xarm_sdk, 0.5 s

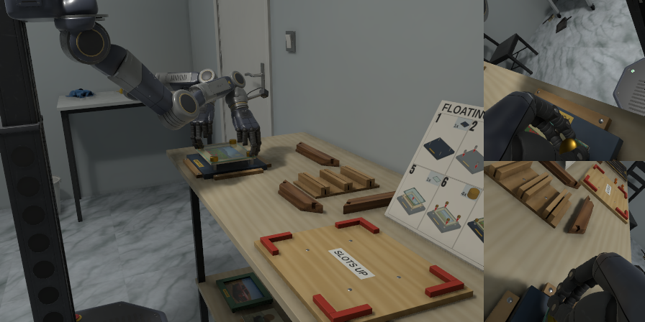R 554 -100 62, 0 -1 -100, 1 -100 1, 0, tips 29 51 119, 24 58 125, 6 59 126, -10 43 56, -22 42 51. L 430 88 60, 0 -1 -100, 54 84 -1, 10, tips 29 -36 123, 23 -63 125, 4 -59 125, -10 -41 57, -21 -41 52. Base. Camera 47 -1469 463, 31 91 -28, 94 -34 -5
right.set_servo_cartesian([553.5, -99.6, 62.3, 179.7, -0.3, 0.4])
right.set_gripper_position(0)
right.move_thumb(28.5, 50.6, 118.7)
right.move_index(23.6, 57.5, 125.0)
right.move_middle(6.3, 59.1, 126.2)
right.move_ring(-10.2, 43.2, 55.9)
right.move_little(-22.1, 42.2, 50.7)
left.set_servo_cartesian([429.7, 88.2, 60.2, -179.5, 0.1, 147.0])
left.set_gripper_position(88)
left.move_thumb(29.2, -36.0, 123.3)
left.move_index(23.1, -62.6, 125.1)
left.move_middle(3.9, -59.2, 124.6)
left.move_ring(-9.6, -41.1, 57.1)
left.move_little(-21.2, -40.6, 51.9)
base.move(0.0, 0.0, 0.0)

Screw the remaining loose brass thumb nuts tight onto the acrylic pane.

right.set_servo_cartesian([551.2, -94.9, 71.6, 179.9, 0.1, 1.1])
right.set_gripper_position(395)
right.move_thumb(17.3, 16.5, 124.3)
right.move_index(23.6, 79.5, 125.3)
right.move_middle(6.4, 80.4, 125.1)
right.move_ring(-10.1, 40.2, 65.6)
right.move_little(-21.1, 39.1, 59.1)
left.set_servo_cartesian([427.6, 90.8, 71.1, -179.7, -0.2, 146.7])
left.set_gripper_position(144)
left.move_thumb(29.9, -32.1, 123.8)
left.move_index(22.8, -66.5, 125.4)
left.move_middle(3.8, -63.6, 124.9)
left.move_ring(-9.6, -41.1, 58.1)
left.move_little(-21.2, -40.6, 52.9)
base.move(0.0, 0.1, 0.0)
